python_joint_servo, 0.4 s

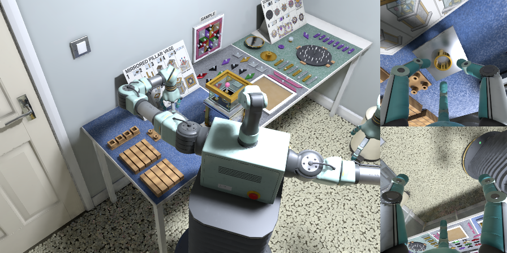R joints 118 88 -92 122 -132 145 69, 304 -451 255, 0 0 -100, 0 100 0, 142, tips 0 -82 147, 71 41 147, -71 41 147. L joints 79 66 -90 92 -124 96 -33, 475 446 46, 1 0 -100, 87 -50 1, 60, tips 0 38 147, 33 -19 147, -33 -19 147. Torso joints 313. Base. Camera -765 -38 1329, 65 20 -73, 30 -95 1
right.servo_j([2.061, 1.538, -1.608, 2.130, -2.310, 2.525, 1.208])
right.gripper.move(0.142)
right.move_thumb(0.000, -0.082, 0.147)
right.move_index(0.071, 0.041, 0.147)
right.move_middle(-0.071, 0.041, 0.147)
left.servo_j([1.380, 1.158, -1.567, 1.607, -2.165, 1.667, -0.570])
left.gripper.move(0.060)
left.move_thumb(0.000, 0.038, 0.147)
left.move_index(0.033, -0.019, 0.147)
left.move_middle(-0.033, -0.019, 0.147)
torso.move(0.313)
base.move(0.000, 0.000, 0.000)

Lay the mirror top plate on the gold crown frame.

left.servo_j([1.299, 1.135, -1.567, 1.568, -2.156, 1.579, -0.553])
base.move(0.000, 0.000, -0.001)
